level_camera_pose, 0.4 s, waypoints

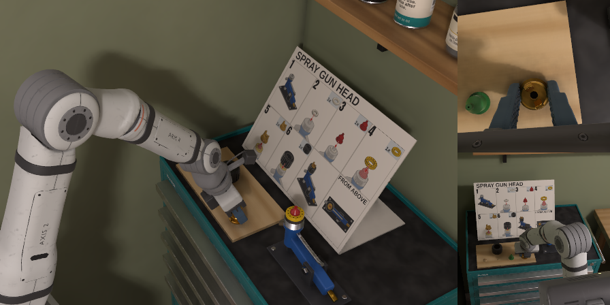R 31 953 916, 36 91 18, 45 0 -89, 30. Camera 980, 1 65 76, 100 -1 0
R508738479536591518545500411030

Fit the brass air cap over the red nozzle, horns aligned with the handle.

R514717474526592531577500436024
